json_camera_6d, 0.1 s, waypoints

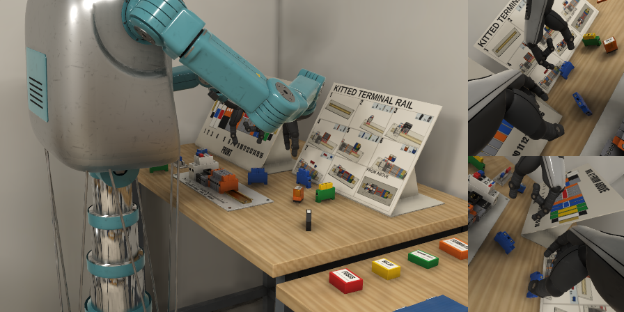R 158 -21 1788, 0 96 27, -18 -26 95, 35, tips 15 12 124, 15 81 125, 6 44 74. L 39 -47 1854, 0 96 28, -99 4 -13, 35, tips 15 -13 125, 15 -81 126, 7 -44 74. Base. Camera 1402, 0 -96 -27
{"right": {"position": [0.158, -0.021, 1.788], "rotation": [-0.984, 0.046, -0.169, -0.175, -0.263, 0.949], "gripper": 0.035, "thumb": [0.015, 0.012, 0.124], "index": [0.015, 0.081, 0.125], "middle": [0.006, 0.044, 0.074]}, "left": {"position": [0.039, -0.047, 1.854], "rotation": [0.138, 0.273, -0.952, -0.990, 0.037, -0.133], "gripper": 0.035, "thumb": [0.015, -0.013, 0.125], "index": [0.015, -0.081, 0.126], "middle": [0.007, -0.044, 0.074]}, "base": [0.000, 0.000, 0.000]}

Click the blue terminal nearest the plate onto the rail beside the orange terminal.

{"right": {"position": [0.195, -0.012, 1.803], "rotation": [-0.902, 0.120, -0.416, -0.433, -0.251, 0.866], "gripper": 0.035, "thumb": [0.015, 0.012, 0.124], "index": [0.015, 0.080, 0.125], "middle": [0.006, 0.044, 0.074]}, "left": {"position": [0.065, -0.019, 1.823], "rotation": [-0.015, 0.270, -0.963, -1.000, 0.001, 0.016], "gripper": 0.035, "thumb": [0.015, -0.013, 0.125], "index": [0.015, -0.081, 0.126], "middle": [0.007, -0.044, 0.074]}, "base": [0.000, 0.000, 0.000]}
